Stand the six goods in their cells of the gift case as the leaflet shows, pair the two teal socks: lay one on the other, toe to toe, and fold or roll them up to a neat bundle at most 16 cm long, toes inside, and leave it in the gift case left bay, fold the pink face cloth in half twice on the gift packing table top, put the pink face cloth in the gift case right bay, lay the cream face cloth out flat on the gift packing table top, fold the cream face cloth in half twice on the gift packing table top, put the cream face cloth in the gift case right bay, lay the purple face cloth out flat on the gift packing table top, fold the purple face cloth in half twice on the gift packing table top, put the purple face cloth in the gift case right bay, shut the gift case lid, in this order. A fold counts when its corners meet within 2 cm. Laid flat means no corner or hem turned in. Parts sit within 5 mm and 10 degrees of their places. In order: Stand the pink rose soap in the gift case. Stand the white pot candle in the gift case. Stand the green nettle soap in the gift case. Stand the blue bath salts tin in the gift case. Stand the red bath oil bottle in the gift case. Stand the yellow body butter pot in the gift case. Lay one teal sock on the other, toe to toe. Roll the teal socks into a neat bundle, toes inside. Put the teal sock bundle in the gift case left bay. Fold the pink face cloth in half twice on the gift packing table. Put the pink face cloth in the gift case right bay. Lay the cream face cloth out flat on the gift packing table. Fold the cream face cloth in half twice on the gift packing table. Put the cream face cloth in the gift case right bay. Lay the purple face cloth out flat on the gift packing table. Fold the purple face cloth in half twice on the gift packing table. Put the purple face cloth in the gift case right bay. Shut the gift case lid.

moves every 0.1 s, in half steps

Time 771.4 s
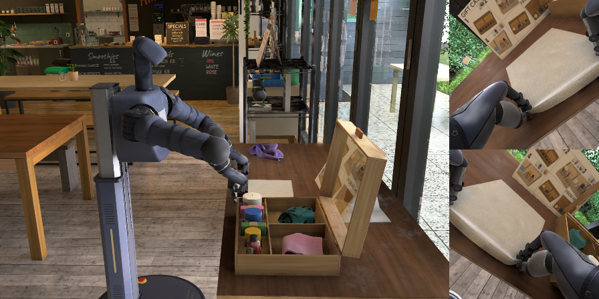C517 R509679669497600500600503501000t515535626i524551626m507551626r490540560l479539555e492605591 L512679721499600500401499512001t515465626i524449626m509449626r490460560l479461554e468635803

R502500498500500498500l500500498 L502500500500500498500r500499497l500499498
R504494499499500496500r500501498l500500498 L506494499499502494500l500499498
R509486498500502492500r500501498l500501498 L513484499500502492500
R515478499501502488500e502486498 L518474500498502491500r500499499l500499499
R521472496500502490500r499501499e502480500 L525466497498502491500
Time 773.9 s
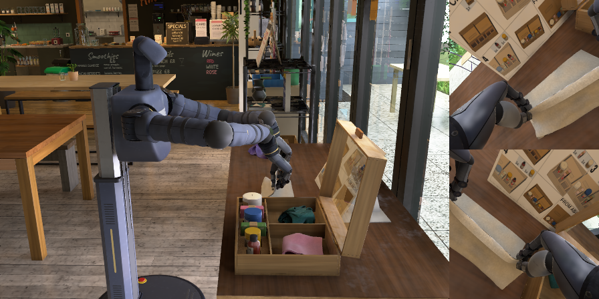C517 R548664661476597500597524500000t515535626i524551626m507551626r490543556l478542551e494592594 L555664715476597504404476514001t516465626i524449626m509449626r490457556l478458551e494624780

R500500500
hold
hold
R504504499500500502500 L502502500
R509508498 L508508500502500502500
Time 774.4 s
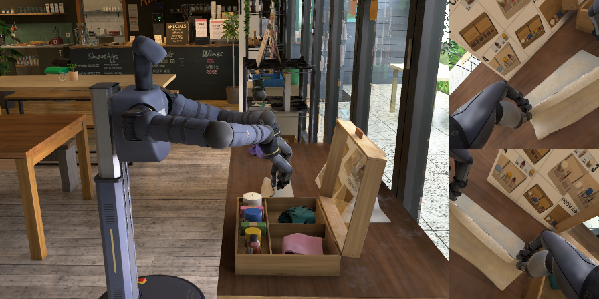C517 R549664661476597500597524500000t515535626i524551626m507551626r490543556l478542551e494593594 L556664715476597503404476514001t516465626i524449626m509449626r490457556l478458551e494624780

R515512499499500504500e504502509 L513514499501500504500
R519516498501500506500e507504516 L516516499501502506500
R523522497501500506500 L520522500501502506500
R525526497499500506500 L525526499501502506500
R525528499499500506500t502527490 L525528499501502506500
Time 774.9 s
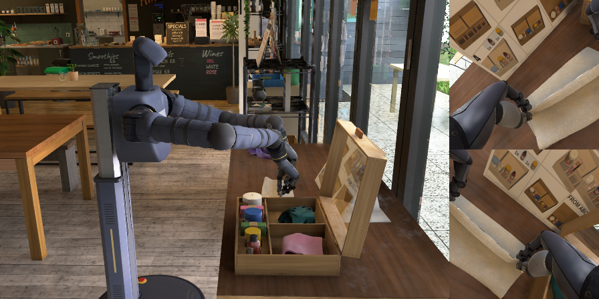C517 R554669661471596500596529500000t515535626i524551626m507550626r490543556l478542551e496595598 L560669714471596504406471515001t516465626i524449626m509449626r490457556l478458551e497625775

R523530499501500506500 L520528500501500506500
R519526498501500506500 L516526499501500504500
R513522497i496487495 L512522501502500502500
R508516500500500502500 L508516500502500502500
R504510499 L504508501
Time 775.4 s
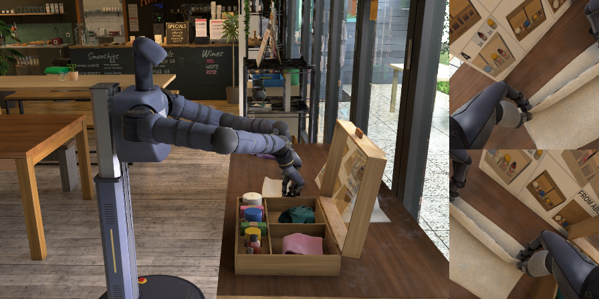C517 R559676661466594500594534500000t515535626i524551626m507550626r490543556l478542551e498600603 L565676714466594505407466515001t516465626i524449626m509449626r490457556l478458551e498626770

R502504498 L502502500
hold
hold
R502500500499498496500i497488495 L502500500499500496500i497511496
R504500501499498494500t502519493i499494497m499497496r500500502l500499501 L504502501499500494500t501481494i498505498m497506496r500501502l500501501
R504500499500500492500t501503497i500507500m499508499r500499503l501498505 L504500501500500492500t500497497i500490501m498494498r500501504l501502505
